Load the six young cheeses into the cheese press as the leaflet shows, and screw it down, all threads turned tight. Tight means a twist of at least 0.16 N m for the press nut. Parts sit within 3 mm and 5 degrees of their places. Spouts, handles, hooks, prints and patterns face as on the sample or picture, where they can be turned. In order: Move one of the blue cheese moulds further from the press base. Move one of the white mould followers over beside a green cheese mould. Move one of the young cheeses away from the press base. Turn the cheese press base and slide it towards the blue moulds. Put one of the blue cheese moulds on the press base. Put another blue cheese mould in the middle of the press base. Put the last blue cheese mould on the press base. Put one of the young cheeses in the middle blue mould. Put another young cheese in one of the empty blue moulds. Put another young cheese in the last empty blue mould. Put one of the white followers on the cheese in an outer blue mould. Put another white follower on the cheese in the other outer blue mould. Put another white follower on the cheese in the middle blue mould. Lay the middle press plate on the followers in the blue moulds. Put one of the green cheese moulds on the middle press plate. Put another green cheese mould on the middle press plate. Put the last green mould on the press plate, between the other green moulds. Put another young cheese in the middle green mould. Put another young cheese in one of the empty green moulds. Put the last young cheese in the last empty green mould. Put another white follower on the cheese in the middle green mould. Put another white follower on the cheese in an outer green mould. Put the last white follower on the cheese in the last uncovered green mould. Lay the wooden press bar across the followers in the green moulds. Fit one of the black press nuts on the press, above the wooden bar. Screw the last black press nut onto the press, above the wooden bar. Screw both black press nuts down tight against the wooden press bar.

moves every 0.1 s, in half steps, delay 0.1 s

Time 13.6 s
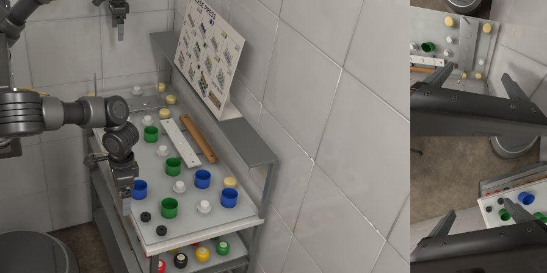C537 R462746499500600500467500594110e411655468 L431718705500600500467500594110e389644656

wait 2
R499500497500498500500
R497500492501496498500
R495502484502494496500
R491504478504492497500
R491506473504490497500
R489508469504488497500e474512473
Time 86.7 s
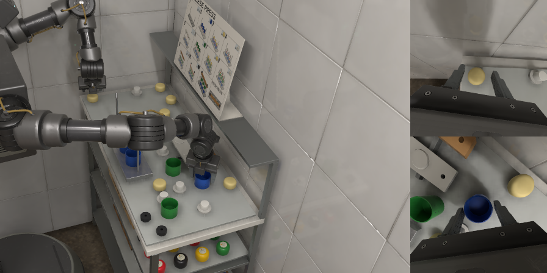C537 R524792578507597525596500472067e476701522 L403785702484573566597500524060e402681682

hold
hold
R497494501
R497482501
R489468508
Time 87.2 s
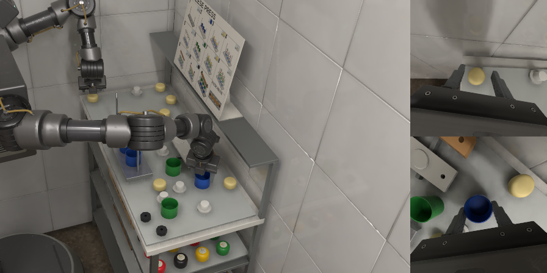C537 R524792578507597525596500472057e476700521 L403785702484573566597500524060e402681682

R471456521
R448448536
R427444550
R414446557
R410450561
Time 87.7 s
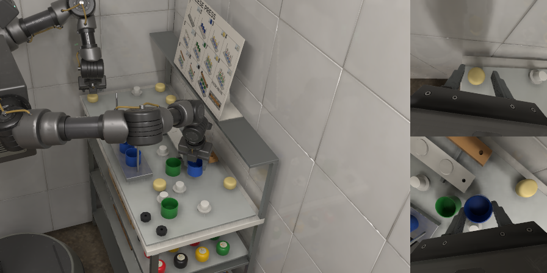C537 R512780586508596525596500472057e474692520 L403785702484573566597500524060e402681682

R410454561
R409454563e492460532
R409456563
R409456563
R407456562
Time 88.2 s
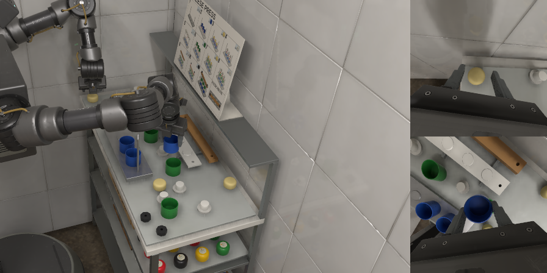C537 R489768602508597525596500472057e472683528 L403785702484573566597500524060e402681682

R407456562
R410458561
R409458563e477460567
R407468562e474464572
R403482565e475474579
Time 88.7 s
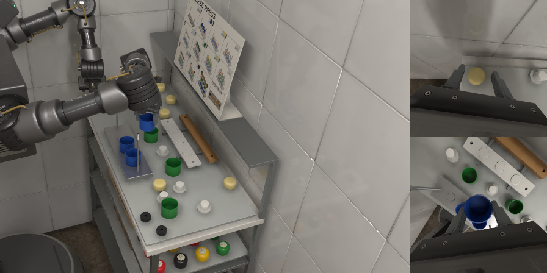C537 R465757618508597525596500472057e467673544 L403785702484573566597500524060e402681682

R412508560e481494580
R425536553e486514579
R444566538e495538570
R462590525e504558558
R477596515e509566543
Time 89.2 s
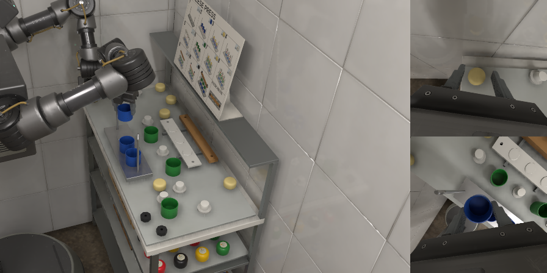C537 R446765631507597525596500472057e464679563 L403785703484573566597500524060e402681682

R487588507e508560531
R497566501e510548516
R498542499
R501524498
hold
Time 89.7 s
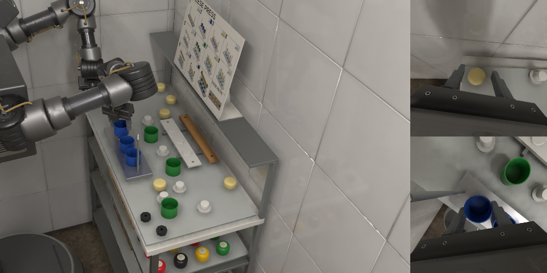C537 R443783633507597525596500472057e466690568 L403785702484573566597500524060e402681682

hold
hold
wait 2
R498504499500500500508 L500508500
R498508499 L500520500
R498514499 L502532501
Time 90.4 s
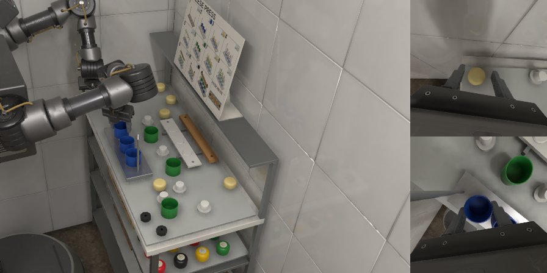C537 R443784633507597525596500472057e466691568 L403786702484573566597500524060e403683683

R500514500 L503536499
R500512500 L501532498
R500508500500500500510 L501520498500500500497
L500508500500500500496
hold
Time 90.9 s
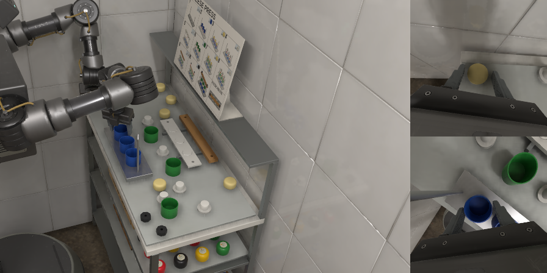C537 R444787633507597525596500472067e467693569 L403793702484573566597500524060e405689682

L498500499500500500497
hold
L500500500500500500497
hold
L500500500500500500497
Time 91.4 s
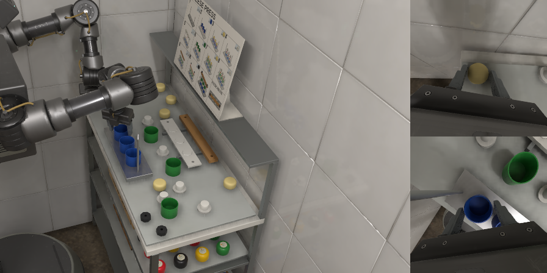C537 R443787633507597525596500472067e467693568 L403793702484573566597500524050e405689683

hold
L500500500500500500497
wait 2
L500498500
R500490500 L500488500
R501476498 L500472500e494472495
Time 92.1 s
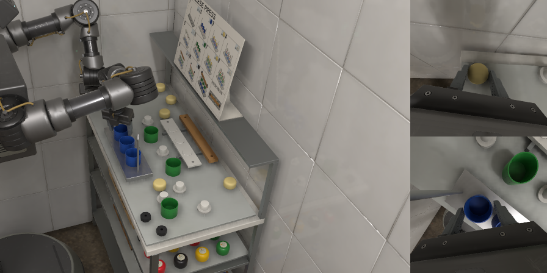C537 R444787633507597525596500472067e467692568 L403793702484573566597500524046e405689683

R502452496 L501444498500504500500e485446490
R504432493 L502418496500510500500
R516418486497500501500 L510400489500522500500
R532420474495500502497 L523392482500534500500
R555436459492500503500 L543396470500544500500
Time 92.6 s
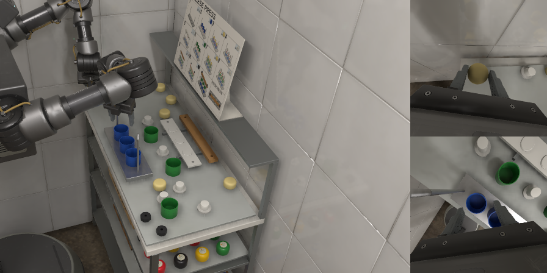C537 R447770630507597523596500472067e466680561 L406772701494573568600500509046e397669680

R571458447492500503500 L561408460500550500500
R582478437490500502497e511482436 L580430447503554499500e474440459
R585494432490500502500e510490438 L593450438503554499500e488460458
R582502425490500502500 L600472433500554500500e499482468
R575504417489500503500 L605488428500556500500e507496479
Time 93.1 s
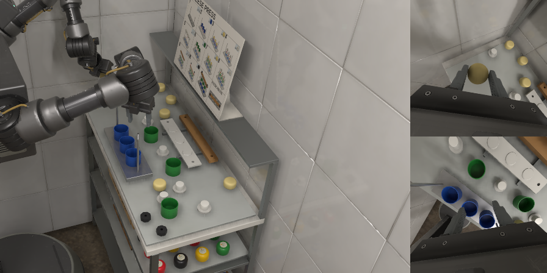C537 R467764613505599515596500472061e469676544 L426755687525573563593500463046e391655671

R564504412489500503500 L601496426500556500500e510506485
R556502405490500502500 L599500418500558500500e512510490
R545504400492500503500 L590500409498558499500e511512492
R537506395490500502500 L579500399499558497500e512512490
R529516396490500502500 L562500390499556497500e511510488
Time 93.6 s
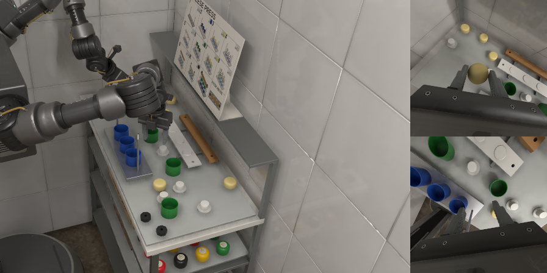C537 R481766589502600507596500472061e470677526 L450755665552573544563501423046e394657668

R524530402490500502500 L545502384498556499500e511508488
R519552420492500503500 L523502377498558499500e506504488
R514566442492500503500 L504502376500556500500
R509570466 L488512376500556500500
R504562484 L482524383498554499500
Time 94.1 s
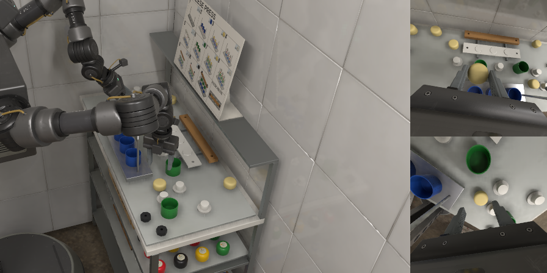C537 R485779570500600501596500472061e471685516 L455755634567573513519501402046e396658663

R501546494 L483544399497546501500
R501528498 L485562420497536501500e534550486
R500514500 L489572447500524500500e539564493
L492570471500514500500e539580511
L496552487e529568517
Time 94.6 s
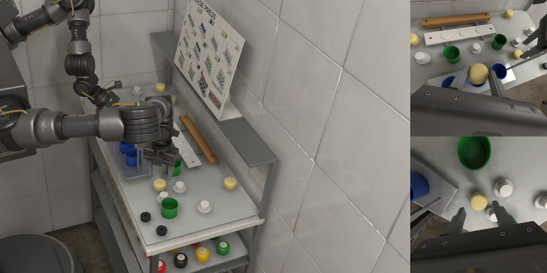C537 R486786569500600501596500472061e473689516 L452770615568573494490501401046e405673662

L498534499e517542511
L499516502e506516501
L498506499
hold
hold
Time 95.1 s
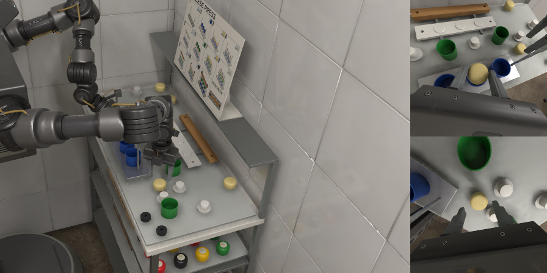C537 R486786569500600501596500472061e473689516 L452775615568573493489500401046e407678663

hold
R500508500 L499508502
R500518500 L500518500
R500532500 L501526498e512538511
R500538500 L502530501e514550521
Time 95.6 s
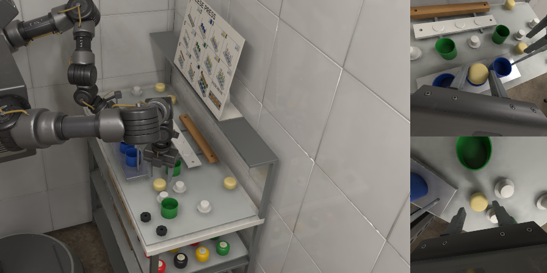C537 R486789569500600501596500472061e473692516 L452778615568573493489500401046e408682664

R498532499 L501526503e511542514
R499520502 L499518502
R497508501 L498506499
R498502499
hold
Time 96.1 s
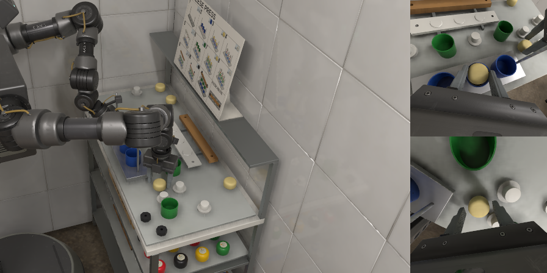C537 R485794569500600500596500472061e474695517 L452781615568573493490500401046e410687666

R502500501498500499497 L500504500499500502504
R502500501498500499496
R500500500500500500500
R500500500500500500497 L498504499
hold
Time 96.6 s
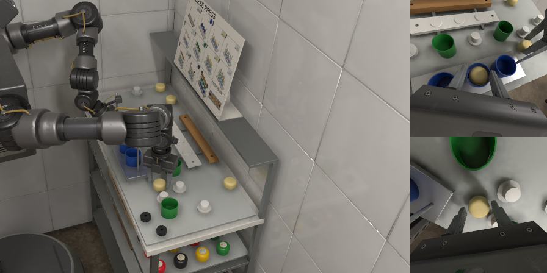C537 R485794569500600500596500472054e474695517 L452781615568573493490500401050e410687666

R502500501500500500497
hold
R500500500500500500497
hold
R500500500500500500497
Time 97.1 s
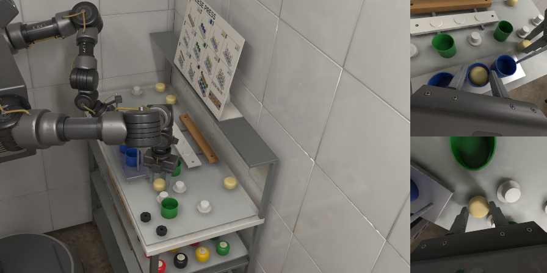C537 R486794569500600500596500472047e474695517 L452781615568573493490500401050e410687666

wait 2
R500498500 L498502499
R500488500 L498494499
R500472500 L500482500
R500444504 L507470508
R497422510e487448500 L516466522500496500500
R499408524e485438512 L534474543500488504500
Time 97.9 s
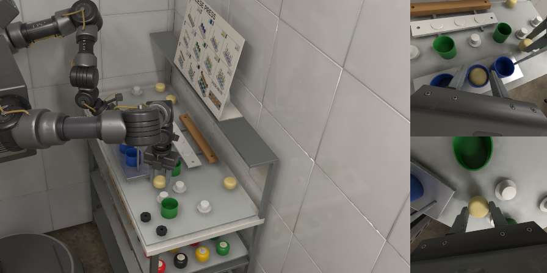C537 R486787570500600500596500472047e473688516 L453778616568573493490500401050e408684668

R499406540 L551484558500480509509
R495422558 L562494568501472512500
R485444569499500502500 L562502571500468513500
R460454569 L562504575499464515500
R432458566 L557506577497464514500e503508499
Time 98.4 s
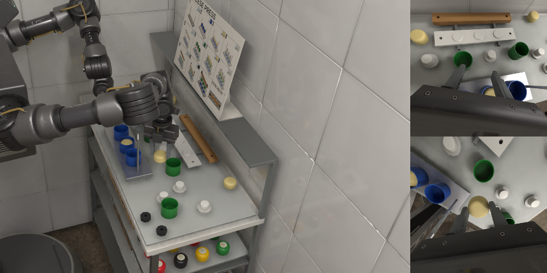C537 R483767583500600500596500472047e470677527 L467775631560579507512500401059e407684673

R412466556 L549506579497464514500
R408480547 L543504583495466513500
R422508534e496494538 L538506587495466513500
R441536528e503510538 L533508592495466513500
R462556516 L525508592494464512500
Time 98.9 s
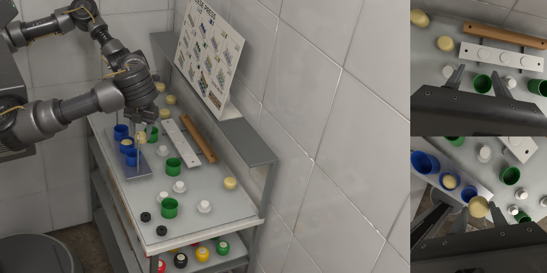C537 R463763595501600500596499472047e468674538 L479777653545587521542500409059e408688674

R479562510 L519510593494464512500
R491552504 L516510591493466510500
R496534500 L511514587493470510500
R498514499 L509522574495478506500
L506528557498488504500
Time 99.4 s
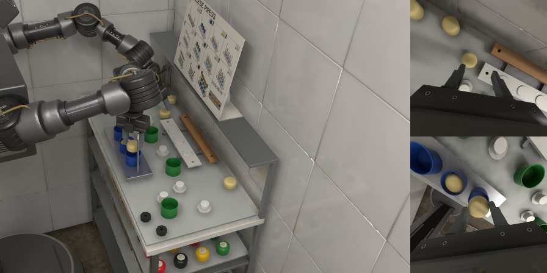C537 R459775597500600500596500472047e471681542 L483779675530592526566500425059e408694676

R500496500 L501500503499500502500
hold
hold
L498500499
hold
R500502500 L500504500
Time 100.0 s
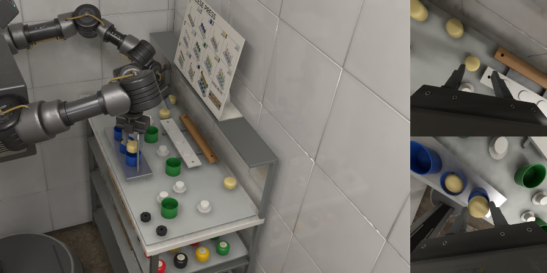C537 R459775597500600500596500472047e471681542 L483780675530592526566500424059e409694676

R500508500 L499512502
R500516500 L501524507497498501500
R500526500 L502538522497494501500
R500530500 L502548530498492504500
R500528500 L501550528498494504500
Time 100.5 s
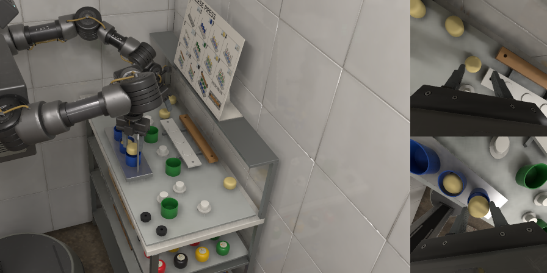C537 R459779597500600500596500472047e472684543 L483786678529592526567500426059e409700676

R500520500 L501542519499496502500
R500514500 L500528509
R498510499 L498516504
hold
hold
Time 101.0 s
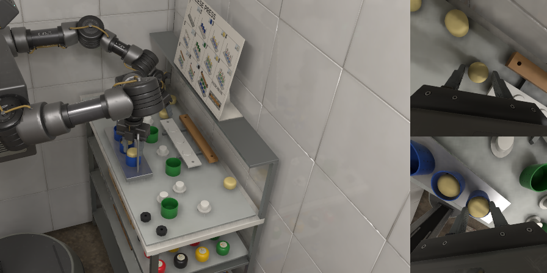C537 R459783597500600500596500472047e472687544 L484794681527593526569500428059e410705676

R500504500500500500504 L500500500500498500497
L500500500500498500496
L501500498
L501500498500500500497
hold
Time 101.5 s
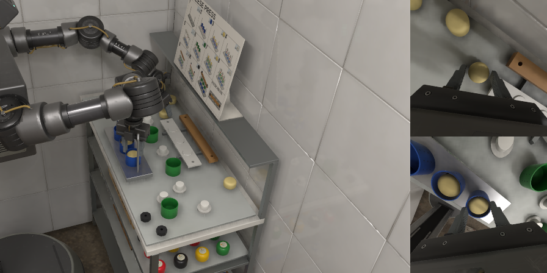C537 R459783597500600500596500472050e472687544 L484794681527593526570500429052e410705676

L500500500500502500497
hold
L501500503500500500497
hold
L500500500500500500497
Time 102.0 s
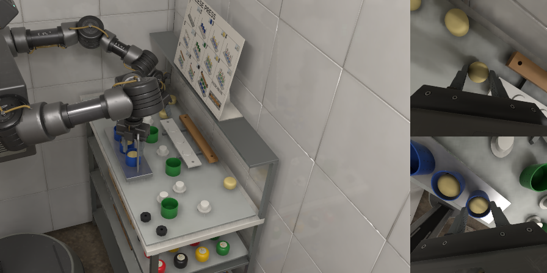C537 R459783597500600500596500472050e472687544 L484794682527593526570500428047e410705676

hold
hold
hold
R500496500 L500490500
R500486500 L498478499
R510476512 L483464489
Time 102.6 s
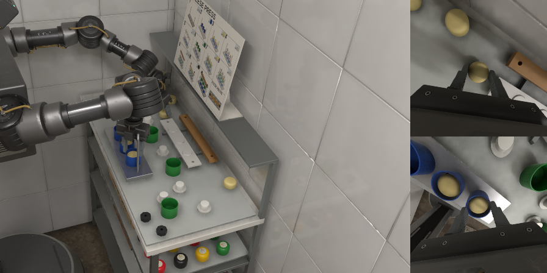C537 R459783597500600500596500472051e472686543 L484793681527593526569500428046e410704677

R522476523 L461454475
R540482523497500501500 L434452461500504500500
R556490513497500501497 L417458448498506499500e469438542
R577498490497498501500 L418466433497506501500
R591504464 L431472417499506502500
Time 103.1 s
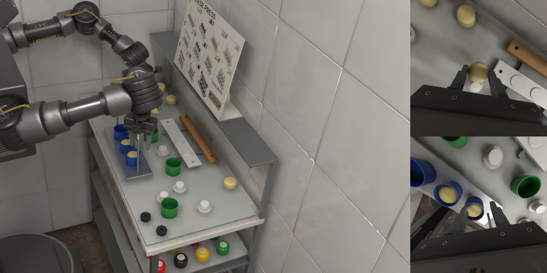C537 R469778601499600498596500472048e472684545 L470782673528593525567499426046e404690685

R587508432498496499497e506500449 L460480400501508503500
R574512410498494499500e506500431 L487486385502508501500
R552512396501490498497e504502414 L516492382500508500500
R534514391501488498500 L530494385499508502500
R521514389503486499500 L526494398499506502500
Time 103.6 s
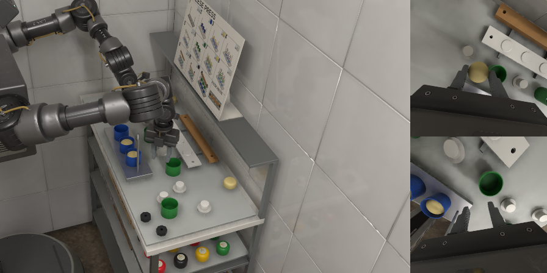C537 R487781581499600498598500478042e473685526 L465778646530593523562500422046e409688668

R513514392503484499500 L511490413500506500500
R507512404503486499500e488520401 L485486438
R505510421501492498500e488526419 L458480464500504500500
R503510447500496500500 L430478491498506499500e483458520
R500512470 L412476513498506499500e473440535
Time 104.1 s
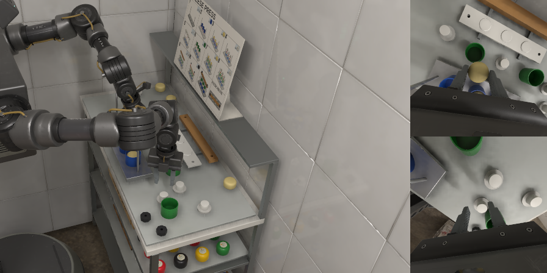C537 R490784556500600500599500489042e470690503 L462774629530593522559500419046e410684661

R500508491 L412484522e475452539
L425498522499502502500e483476532
L451512513
R501500498 L477518506
L493516501
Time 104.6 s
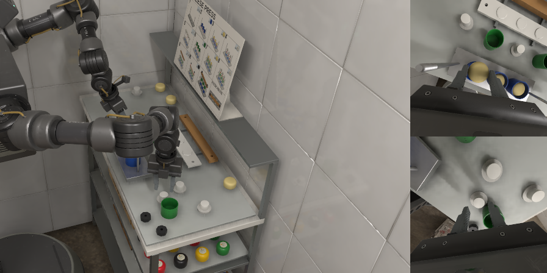C537 R490786554500600500599500489042e470691502 L445773633531593520556499417046e406678667

L497508501
hold
hold
hold
R499510502 L500506500
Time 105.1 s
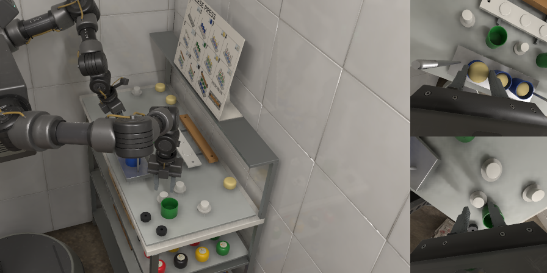C537 R490786554500600500599500489042e470691502 L444775633531593520556500417046e406679667

R499522502 L498512499
R500536500 L497522501
R500542500 L497526501
R501536503 L500526500
R499524502e504522500 L500522500
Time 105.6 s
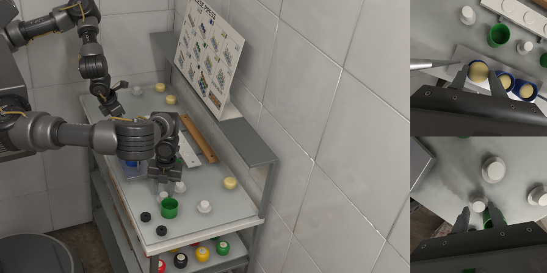C537 R490793554500600500599500489042e471696504 L444779633531593521557500418046e408683667

R500510500 L500516500
L497510501
hold
R499500502500498500497 L498504499500502500504
R499500502500500500496
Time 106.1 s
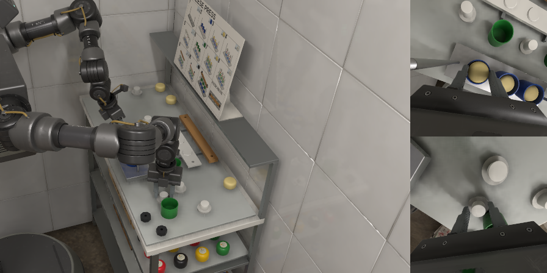C537 R490795554500600500599500489042e472698504 L444782633531593521556500417046e409684667

R500500500500500500500 L500504500500500500500
R500500500500500500497
L499504502
R500500500500500500497
hold
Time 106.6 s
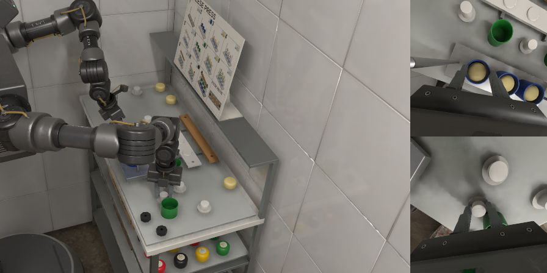C537 R490795554500600500599500489031e472698503 L444782633531593521556500417050e409684666

R500500500500500500497
hold
R499498502500500500497
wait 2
R500498500 L499502502
R500488500 L499492502
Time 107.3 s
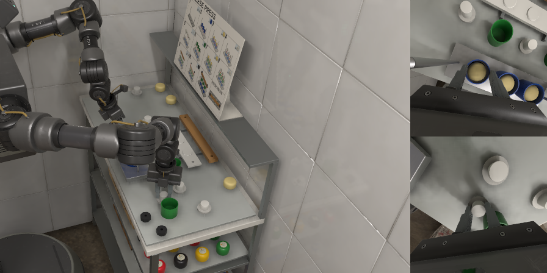C537 R490795554500600500599500489029e472698503 L444782633531593521556500417050e409684666

R501472503 L499476502
R498446508 L503446504500496500500
R495424518500502500500 L507424508500492500497e477442501
R490412540500506500500 L519418516500484500500e471428491
R486416565500508500500 L535428527500476500500e473438486
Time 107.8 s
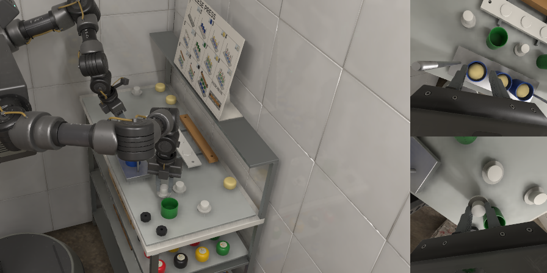C537 R490783556500600500599500488029e470690504 L445771634530593522559500419050e404673667

R483432588500508500500 L555452542500470500497e489470487
R481452603500508500500 L565478556500466500500e504502493
R473466608499508502500e501462598 L561498577500460500497e509520505
R463470605499508502500e494458598 L549506596500458500500e508526515
R445466593500508500500e488460584 L527508609500456500500
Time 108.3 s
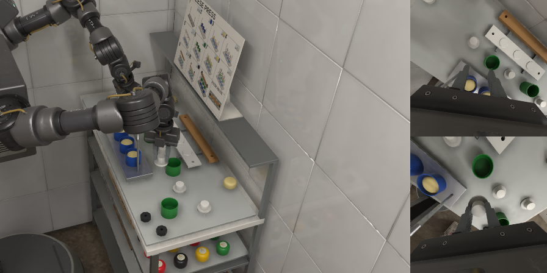C537 R484769580500600500598500481029e470679526 L459763648522593530581500441042e404673666

R428462578501508498500 L506504614501454498500
R418470554500506500500 L492506615501454498500e492504537
R417482534500506500500 L484504618501454498500e490500537
R428510517502506501500 L479502618503454499500e487504543
R445536510502506501500 L476504616500454500500e489516548
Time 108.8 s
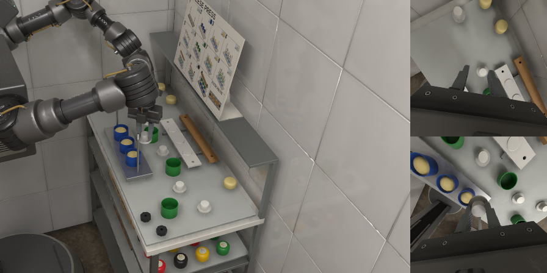C537 R466762596501600500597499475029e468674538 L459764678509593536597500478042e402675677

R465558507 L476508616500454500500e489520546
R481564506 L476512616502454501500
R492552503 L474520611502456501500
R498534499 L473530608500456500500
R499516497 L476546594500460500500
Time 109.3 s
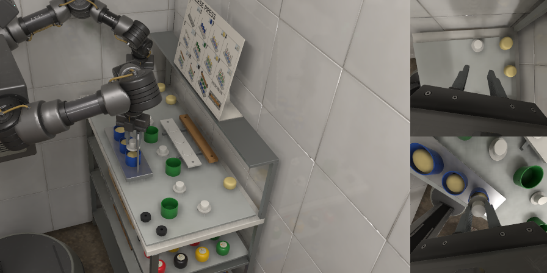C537 R459775597500600500596500473029e471682542 L453768707493593537598500519042e400683687

L480560582502466501500
R500500500 L488568554502478501500
L493566530501488498500
L499548511501494498500
L498530504
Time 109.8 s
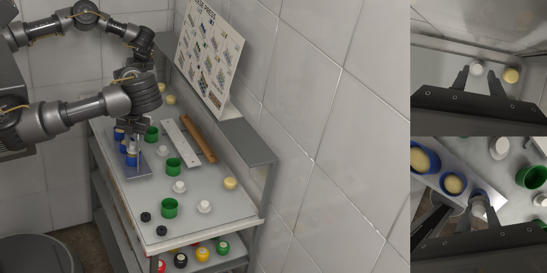C537 R459777597500600500596500473029e471683542 L449783723485593534592500540042e403698691

R498498499500502500500 L500514500
L501504498
R500500500 L501500498
hold
hold
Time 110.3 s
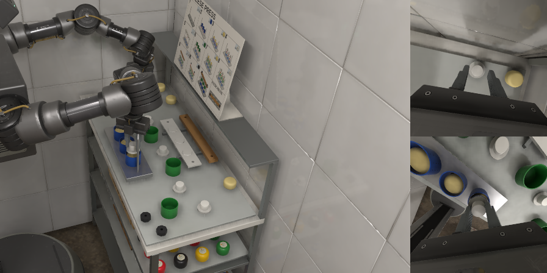C537 R459776597500600500596500472029e471683542 L449786723485593534591500541042e403699691

R500504500500500500495 L500510500
R500510500 L498520499
R500516500 L499534497
R500518500 L501542498
R500514500 L501536498
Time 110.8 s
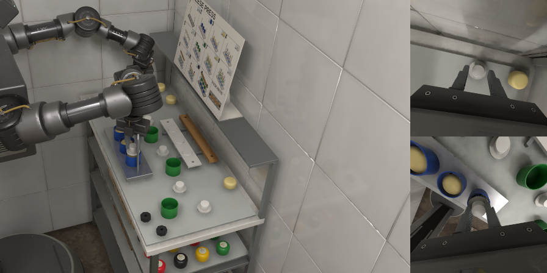C537 R459779597500600500596500472029e472685543 L449792723485593534591500541042e404704690

R500510500500500500510 L501522498500500500483
L500508500
R500502500 L498504499
hold
R500500500
